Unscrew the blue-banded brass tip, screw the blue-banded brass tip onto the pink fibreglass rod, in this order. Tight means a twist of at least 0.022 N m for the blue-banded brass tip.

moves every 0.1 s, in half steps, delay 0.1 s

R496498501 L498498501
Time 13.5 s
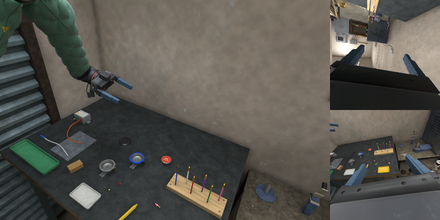C533 R500595261544534583589495455110e446657124 L467595426590534473531494595110e433493349

R498494501 L496496501
R498486501e501494504 L496488501e508496500
R499476502e501482504 L497476503e509484502
R497464503e501470504 L499466502e509474502
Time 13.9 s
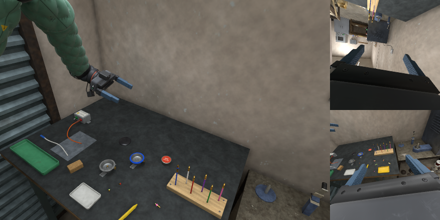C533 R501593261544534583589495455110e446654124 L467592426590534473531494595110e433490349

R496458501e503464503 L496460501e508468500
R496448501e505458505 L496448501e507462494
R498442501e508454506 L496442501e506460492
R498446501e506456507 L499448502e507460496
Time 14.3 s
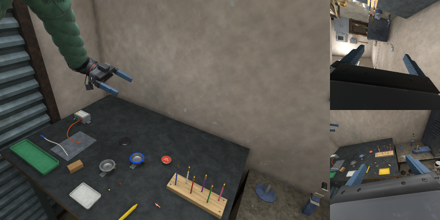C533 R500583261544534583589495455110e447645125 L467582426590534473531494595110e433481348

R498454501e502460506 L499456502e508464500
R497458503e501464504 L498458501e508466500
R497456503e501464504 L496458501e508466500
R496454501e501462504 L496456501e508464500
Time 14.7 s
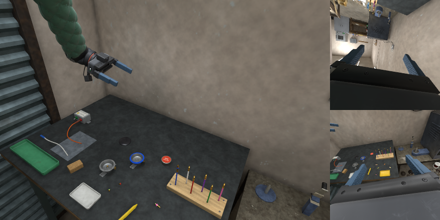C533 R500574261544534583589495455110e447636125 L467573426590534473531494595110e433472348

R496454501e501460504 L497454503e508464500
R496456501e501462504 L496456501e510464499
R499454502e502462506 L496454501e510464499
R499454502e502460506 L498454501e510464499
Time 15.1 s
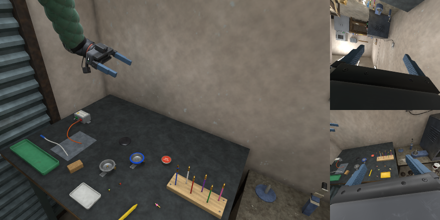C533 R500565261544534583589495455110e447627125 L467564426590534473531494595110e433463348

R499452502e501458504 L499454502e508462500
R496452501e501458504 L497456503e509462502
R496454501e501460504 L497456503e509462502
R496454501e501462504 L496456501e510464499
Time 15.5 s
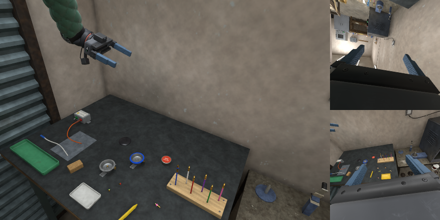C533 R500556261544534583589495455110e447618125 L467555427590534473531494595110e433454348

R496452501e502460506 L496454501e510464497
R496452501e504460505 L496452501e510462497
R497458503e501462504 L496456501e508466500
R499456502e501462504 L499456502e508464500
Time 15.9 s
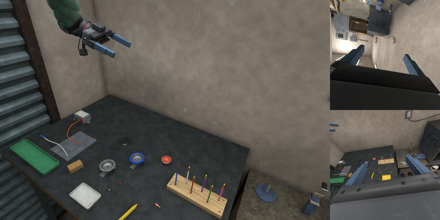C533 R500547261544534583589495455110e447609125 L467546426590534473531494595110e433445348

R498460501e499464502 L497462503e511466503
R496470501e494472502 L497472503e514472506
R497480503e497484503 L496482501e514484504
hold
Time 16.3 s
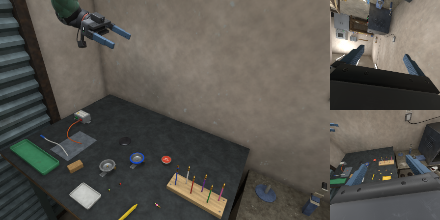C533 R500541261544534583589495454110e445602124 L467540426590534473531494595110e433438349

hold
hold
hold
hold
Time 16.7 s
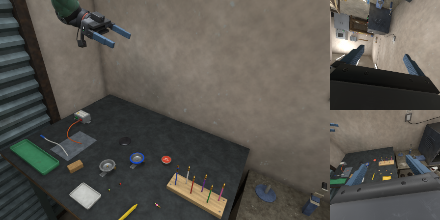C533 R501541261544534583589495455110e445602124 L468540426590534473531494595110e433438349

L501508496496498501460
L509524489491494505460
L523546477484490509460
R498496501 L532566466476486511461
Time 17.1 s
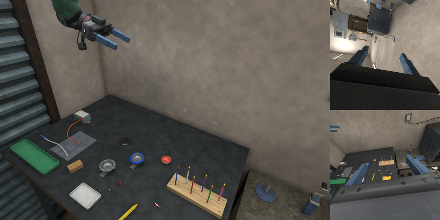C533 R500540261544534583589495454110e445602124 L470545424590536474527501596070e436440348

L536578459471484514500e539534489
L536580459471484514500e538534487
L536582457471482514500e540536487
L536582457471482516500e540538487
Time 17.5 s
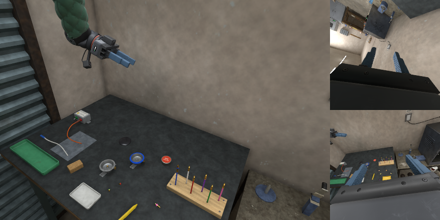C533 R501540261544534583589495455110e446602124 L479562414589540477514524596050e443446346

L536580459471484516500
L536582459471484514500
L536582459471482514500
L536582459471482516500e560568462
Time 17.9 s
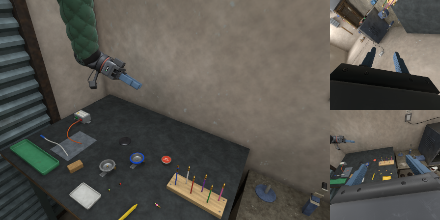C533 R501540261544534583589495454110e445602124 L487580405587545479499545589050e450453344

L538582458471484516500e566576452
L539584454471484514500e569588441
L536580457471482514500e552576456
L536582457469482515500e539560477
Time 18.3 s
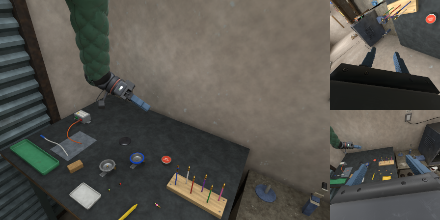C533 R501541261544534583589495454110e446602124 L496598395584550479482561577050e462469335

L534578459471482514500e529548492
L534580459471484514500e540568466
L533574462473486514500e539570460
L528562465479486512500e530560465
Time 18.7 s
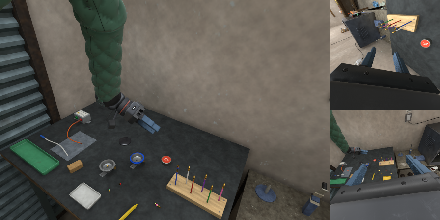C533 R500540261544534583589495454110e446601124 L503615387581555478467573560050e469480330

L520544476484490509500e523548471
L510528485491494505500e518538474
R495496504 L501510496496498501500e510524485
Le505510495
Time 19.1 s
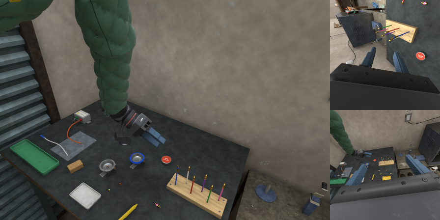C533 R501540260544534583589495454110e446601124 L507622382580556477461576552050e472486326

L497498503500500500500
hold
hold
hold
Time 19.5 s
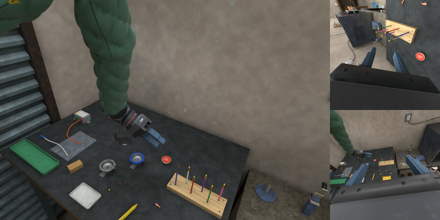C533 R500540261544534583589495454110e446601124 L507622382579556477461576552050e472486326

hold
hold
L495496505
L493494506
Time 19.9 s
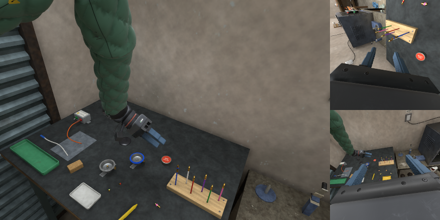C533 R501540261544534583589495454110e446601124 L507622383579556477461576552050e472486326

hold
hold
hold
L502500501499500504472
L504502501497500511500
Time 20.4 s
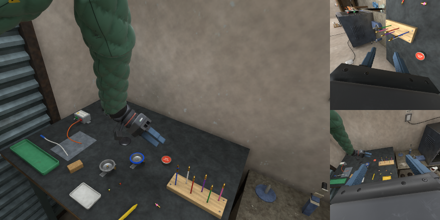C533 R500540261544534583589495455110e446601124 L506621383579557477460576552050e472486325

L510506497493498521500
L512510497491498527500
L515510496491498534500
L516510498489498536500e495492491
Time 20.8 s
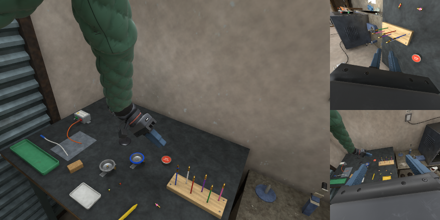C533 R500540261544534583589495454110e446601124 L509623382570567475448571548022e470483322

L516512498489498536500e497496497
L516512498489498536500e501502498
L515512496491498536500e505510496
L515512496491498534500
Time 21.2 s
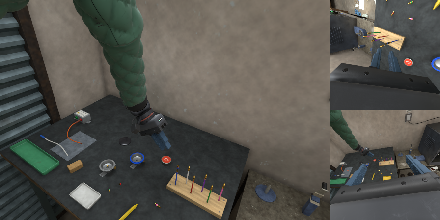C533 R501540261544534583589495454110e446601124 L513626381550581470430558542022e469481322

L513514494491498534500
L515514496489498536500
L515514496489498536500
L513516496489498536500
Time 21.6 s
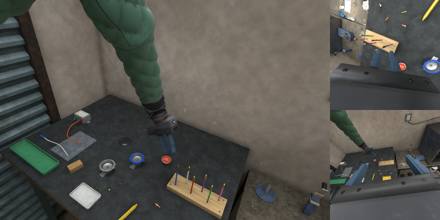C533 R500540261544534583589495454110e446601124 L517630379529589465417541537022e471486321

L513516494491498534500
L515516494489498534500
L515516496489498534500
L513516496489498534500
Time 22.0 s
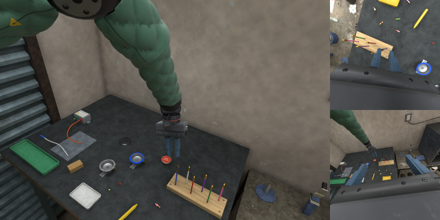C533 R501540261544534583589495454110e446601124 L520633378506591459408522534022e475496320

L512514497492500531500
L510512497493500527500
L505508496495498518500
L502504499495498512500
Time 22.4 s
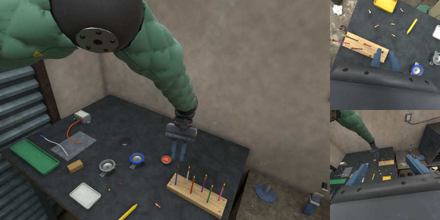C533 R501540261544534583589495454110e446601124 L523637377487588454406503533022e479505322

L500498500
hold
hold
hold
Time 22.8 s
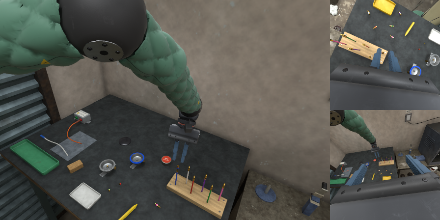C533 R500540261544534583589495454110e446601124 L524637377484587453405500532022e479506322

hold
L499504502
L498508501
L498514501
L500520500
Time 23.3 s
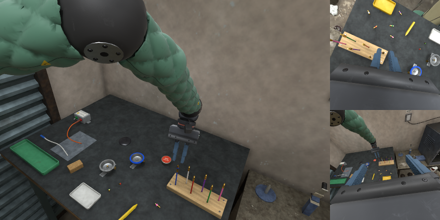C533 R501540261544534583589495455110e446601124 L524638376484587453405500532022e479507323

L500524500
L500524500
L498522501
L496520501e508540500
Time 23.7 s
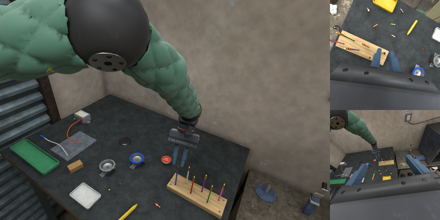C533 R501540261544534583589495454110e446601124 L524644376484587453405500532022e480511324

L496514501e508544492
L498508501e507542490
L499502502e506530498
Le505522503
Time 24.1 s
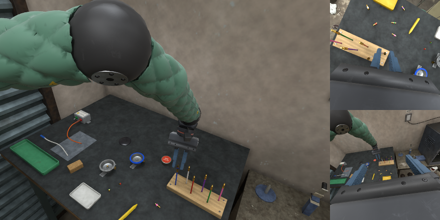C533 R501540261544534583589495455110e446601124 L524647376484587453405500532022e481516321

hold
L497496503500500500478
R497498503
L498498501
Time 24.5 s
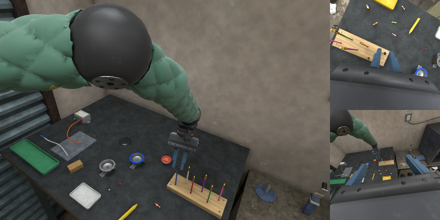C533 R500540261544534583589495455110e446601124 L524647376484587453405500532016e481516321

L496498501
hold
hold
L496498501500472500500
L498498501500440500500
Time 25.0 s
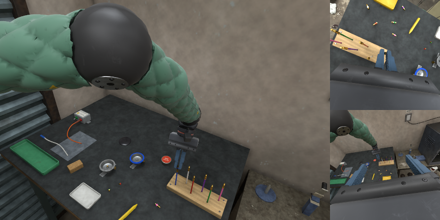C533 R501540261544534583589495455110e446601124 L524647376485587453405500530007e481515321

L498498501500416500500
L498498501498404501500e494476502
L501498502499396502500
L501498502499394502500e491472482
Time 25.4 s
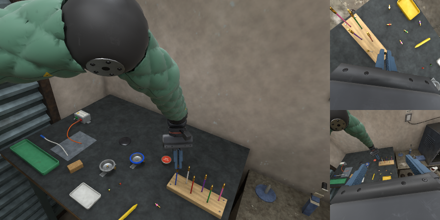C533 R500540261544534583589495455110e446602124 L525647376517587453405502468007e479508320

L501498502499400502500
L501498502498406501500
L499498502496420501500
L499498502496438501500
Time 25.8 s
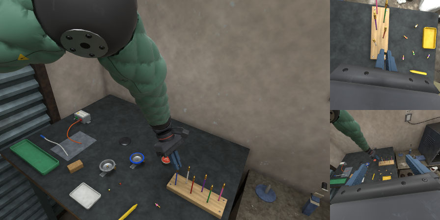C533 R500540261544534583589495455110e446602125 L525647377544586475449501414007e476501313

L499498502498468501500
L499498502500488500500
hold
hold
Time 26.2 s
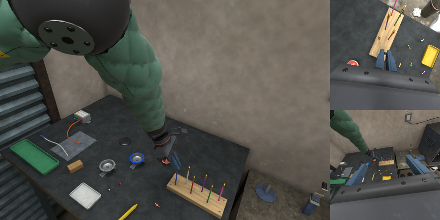C533 R501540261544534583589495455110e446602125 L525647377547587484468500405007e476500310

L496498501
hold
hold
hold
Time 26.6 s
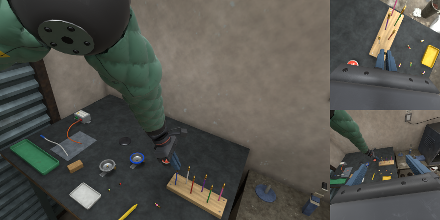C533 R501540261544534583589495454110e446601125 L525647377548586484468500405007e475500310

L496498501500500500510
L496498501500500500508
hold
hold
L499496502498502501500
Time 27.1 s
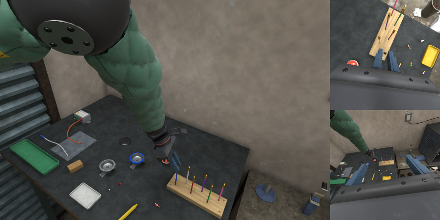C533 R500540261544534583589495455110e446601125 L525647377548586484468501405015e475500310

L500498500498526501500
L500498500500560500500
L498500501500590500500
L497498503500610500500e520548548
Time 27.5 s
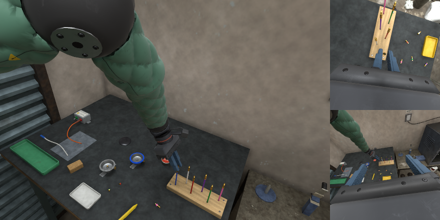C533 R500540261544534583589495454110e446601125 L525647376538587468435500424015e477504315

L494498500500618500500
L494496500500620500500
L494498500500624500500
L494498500500624500500e514564504
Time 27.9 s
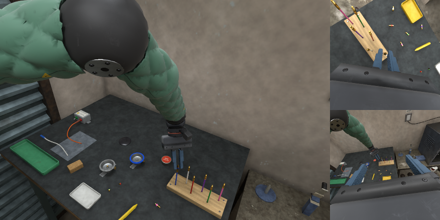C533 R501540261544534583589495454110e446601124 L525647376500587450400500501015e481514320

L492498500500622500500
L493496504500620500500
L495498504500620500500
L495498505500620500500e498544449
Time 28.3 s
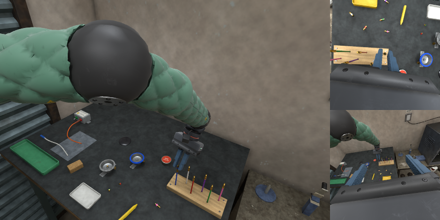C533 R501540261544534583589495455110e446601124 L524647377461587469438500578015e481522314

L497498503500618500500
L497498505500612500500e493510454
L497498503500596500500e493484475
L497496505502574499485e494470493
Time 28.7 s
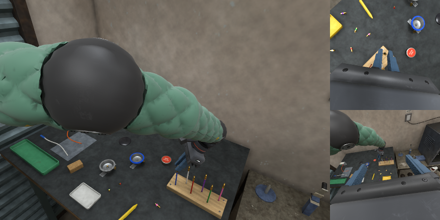C533 R501540260544534583589495455110e446601124 L523647377450587506513501599015e479521303

L499498502502544499500
L499500502500518500500
hold
L499498502499496498500
